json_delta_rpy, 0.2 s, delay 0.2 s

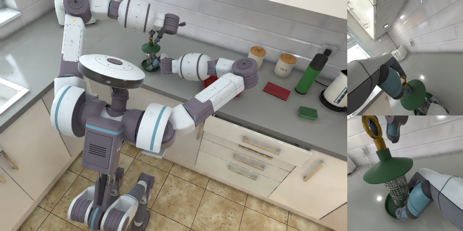R 718 41 935, 17 68 -72, 97 -22 2, 46, tips 25 12 153, 21 103 154, 8 54 92. L 725 42 1130, 17 24 -95, -55 -78 -30, 15, tips 22 -34 153, 23 -84 155, 9 -55 93. Camera -503 -380 1958, 63 13 -76, 27 -96 6

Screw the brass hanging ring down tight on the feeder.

{"right": {"grip": 0.42}, "left": {"position": {"x": 0.6, "y": 0.3, "z": 0.4}, "rotation": {"roll": -0.1, "pitch": -0.4, "yaw": 1.3}, "grip": 0.12}}
